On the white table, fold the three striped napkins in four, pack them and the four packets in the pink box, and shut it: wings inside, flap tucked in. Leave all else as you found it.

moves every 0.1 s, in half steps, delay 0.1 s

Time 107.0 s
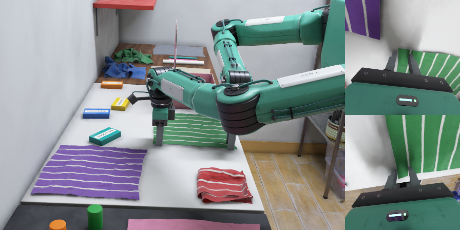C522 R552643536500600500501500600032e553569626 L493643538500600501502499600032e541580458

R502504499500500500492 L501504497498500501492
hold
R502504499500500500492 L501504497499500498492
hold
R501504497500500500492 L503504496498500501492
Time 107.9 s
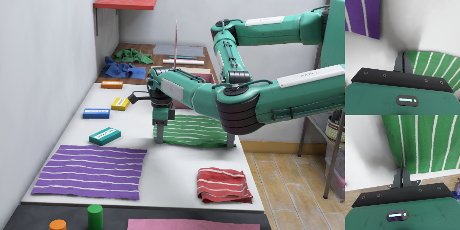C522 R552643535500600501501499600003e553569626 L493643538500600501501499600003e541580458

hold
L501504497498500501500
hold
hold
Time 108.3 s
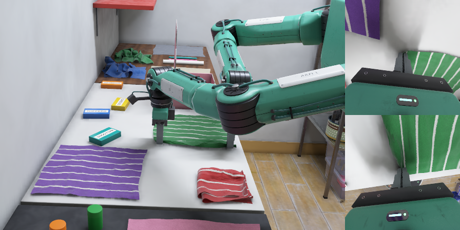C522 R552643535499600500501500600002e553569626 L493643538500600500501500600002e541580458

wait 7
R504496498 L502498495
R503488496 L501490493
R501478493 L500478491
R503468488 L501468488
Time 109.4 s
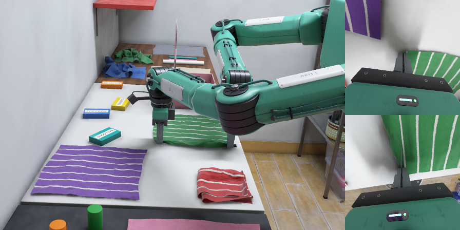C522 R552642535500600500501500600002e553569626 L493642537500600500501500600002e541580457

R503460483502500499500 L503460483
R503456479 L502456477
R502458472 L502456472
R502462468499500498500 L501462466
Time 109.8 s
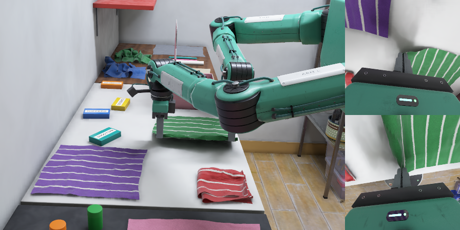C522 R552635532500600500501500600002e551565624 L493634534500600500501500600002e540576453

R501466462 L501466462
R501472457e480484463 L501470457
R500476455 L502476454
R501480453 L501480453
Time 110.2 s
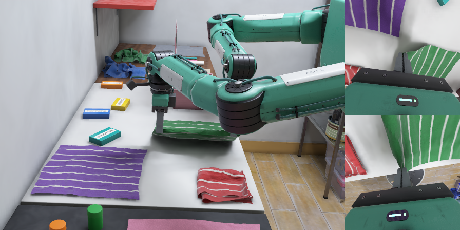C522 R552628525501600500501500600002e547562617 L493627527500600500501500600002e539574445

R502486450 L501486453e501490462
R500488451 L501488453
R500492451 L500492451
R501494453 L501494453
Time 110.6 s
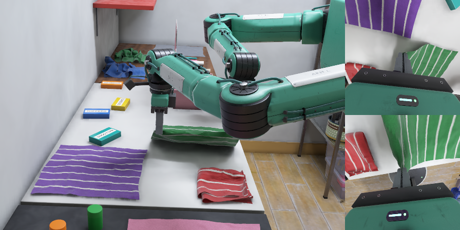C522 R551624513501600500501500600002e542561604 L493624515500600500501500600002e540572433

R502496459 L502494459499500498500
R502492472498500501500 L501492470
R502490504496500502500 L502490504497500499500
R502488532496500500500 L503488534496500500500
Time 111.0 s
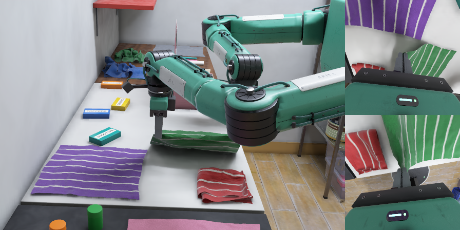C522 R551623506501600500501500600002e541561598 L493623508500600500501500600002e541572429

R502490550496500500500 L503490552
R503494552496500500500e517496558 L503494552495500503500
R504498549496500500500e520498559 L503498547494500501500
R503502547493500499500e524502564 L502500546492500502500
